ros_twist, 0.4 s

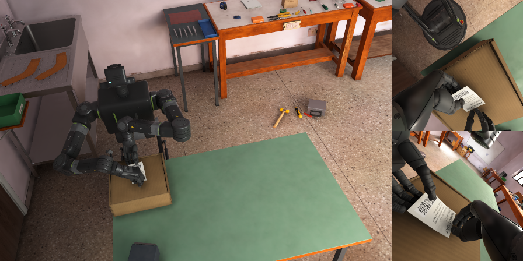R 481 11 114, 0 7 -100, -3 100 7, 3, tips 16 38 125, 21 56 125, 4 56 125, -13 57 121, -28 59 109. L 374 15 133, 87 6 -50, 49 12 86, 15, tips 15 -32 124, 21 -62 126, 4 -62 126, -13 -65 122, -28 -67 109. Base. Camera 1657 236 1499, -73 7 -68, 17 98 -8

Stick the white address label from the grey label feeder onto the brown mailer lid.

right_twist: {linear: {x: 0.000, y: 0.000, z: 0.000}, angular: {x: 0.00, y: 0.00, z: 0.00}}
right_gripper: {position: 0.006}
right_thumb: {thumb_x: -0.004, thumb_y: 0.000, thumb_z: -0.002}
right_index: {index_x: 0.000, index_y: 0.000, index_z: 0.000}
right_middle: {middle_x: 0.000, middle_y: 0.000, middle_z: 0.000}
right_ring: {ring_x: 0.000, ring_y: 0.000, ring_z: 0.000}
right_little: {little_x: 0.000, little_y: 0.000, little_z: 0.000}
left_twist: {linear: {x: -0.039, y: 0.012, z: 0.033}, angular: {x: 0.00, y: 0.00, z: 0.00}}
left_gripper: {position: 0.014}
left_thumb: {thumb_x: 0.000, thumb_y: 0.000, thumb_z: 0.000}
left_index: {index_x: 0.000, index_y: 0.000, index_z: 0.000}
left_middle: {middle_x: -0.001, middle_y: 0.002, middle_z: -0.002}
left_ring: {ring_x: 0.000, ring_y: 0.003, ring_z: 0.000}
left_little: {little_x: 0.000, little_y: 0.002, little_z: 0.000}
cmd_vel: {linear: {x: 0.000, y: 0.000}, angular: {z: 0.000}}
